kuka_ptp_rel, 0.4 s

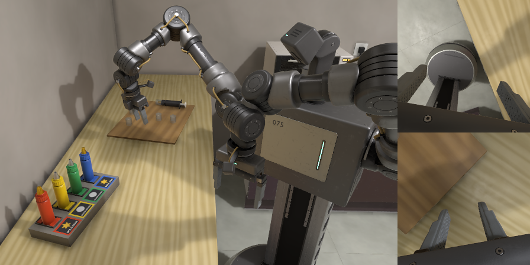R joints 16 132 -44 113 -68 31 98, 162 -649 142, -24 3 -97, 10 99 0, 45. L joints 138 -5 -105 105 -56 41 -154, 384 -45 213, 0 0 -100, 0 -100 0, 110. Torso joints 622. Base. Camera 938 256 742, -69 -53 -49, -62 79 1

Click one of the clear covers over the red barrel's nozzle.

R: PTP_REL {A1 7.41, A2 2.01, A3 -17.13, A4 1.34, A5 2.24, A6 -5.95, A7 -10.59}
L: PTP_REL {A1 -0.02, A2 0.08, A3 -0.01, A4 0.06, A5 0.01, A6 -0.03, A7 -0.02}
